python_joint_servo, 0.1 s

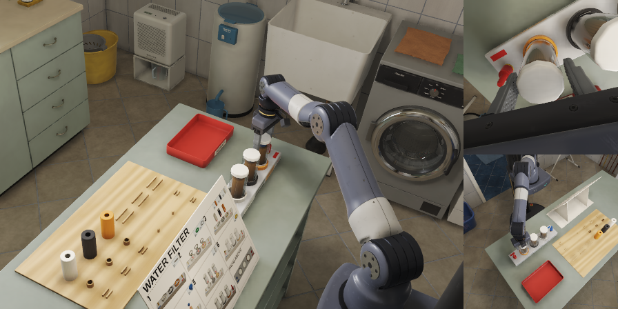R joints 42 70 32 0 79 149, 544 -442 133, 0 0 -100, 19 98 0, 64. Torso joints 592. Base. Camera 155 884 1198, 27 -72 -64, -90 -43 10
arm.servo_j([0.741, 1.214, 0.553, 0.005, 1.375, 2.593])
arm.gripper.move(0.064)
torso.move(0.592)
base.move(0.000, 0.000, 0.000)

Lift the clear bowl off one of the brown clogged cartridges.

arm.servo_j([0.741, 1.216, 0.549, 0.005, 1.378, 2.594])
arm.gripper.move(0.024)
